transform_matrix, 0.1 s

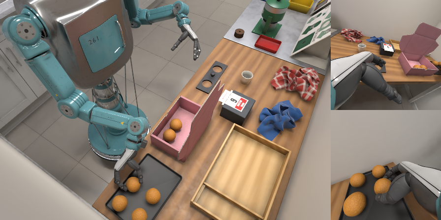R 558 -321 38, 70 -30 -64, -50 -85 -15, 46, tips 15 14 124, 22 74 125, 4 75 125. L 347 286 145, 15 -81 -57, -96 -26 13, 96, tips 15 12 123, 21 -106 124, 4 -106 125. Base. Camera 827 -439 909, -36 43 -82, 78 63 -1
right matrix: 0.500 -0.505 0.704 0.558 -0.433 -0.850 -0.302 -0.321 0.750 -0.154 -0.643 0.038; gripper: 0.046; thumb: 0.015 0.014 0.124; index: 0.022 0.074 0.125; middle: 0.004 0.075 0.125
left matrix: 0.250 -0.957 0.145 0.347 -0.525 -0.260 -0.811 0.286 0.814 0.126 -0.567 0.145; gripper: 0.096; thumb: 0.015 0.012 0.123; index: 0.021 -0.106 0.124; middle: 0.004 -0.106 0.125
base: 0.000 0.000 0.000

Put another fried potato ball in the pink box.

right matrix: 0.549 -0.434 0.715 0.558 -0.387 -0.889 -0.243 -0.306 0.741 -0.143 -0.656 0.080; gripper: 0.031; thumb: 0.015 0.018 0.124; index: 0.021 0.072 0.125; middle: 0.004 0.073 0.125
